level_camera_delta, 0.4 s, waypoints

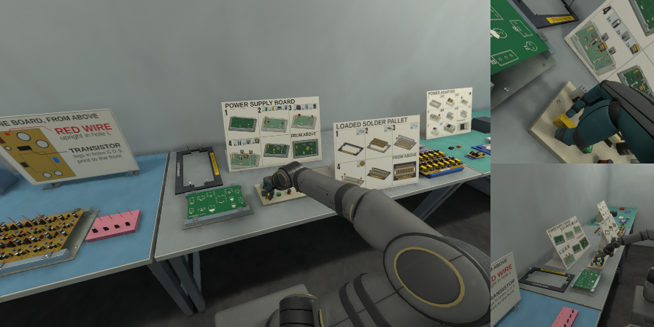R 92 500 466, 0 100 0, -28 0 96, 11, tips 12 23 105, 13 56 106, 5 37 62. Base. Camera 528, 0 59 80, 100 0 0

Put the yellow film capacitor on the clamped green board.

R500501499500500500489t500509500i500492500m501500501 B500500501
